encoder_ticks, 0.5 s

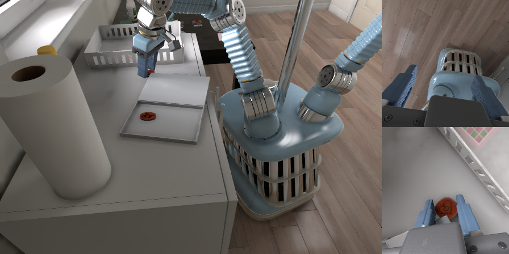R joints 19 -29 -34 79 -44 102 71, -12 -601 889, -20 -17 -97, -65 76 0, 37. L joints -21 8 1 74 -19 105 19, 424 202 899, 0 0 -100, 0 -100 0, 94. Torso joints 242. Camera 681 -739 1275, -68 28 -68, 39 92 -2
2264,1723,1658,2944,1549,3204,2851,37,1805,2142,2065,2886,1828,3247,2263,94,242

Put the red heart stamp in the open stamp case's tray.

2205,1829,1713,2876,1590,3225,2867,28,1805,2142,2065,2886,1828,3246,2263,94,242
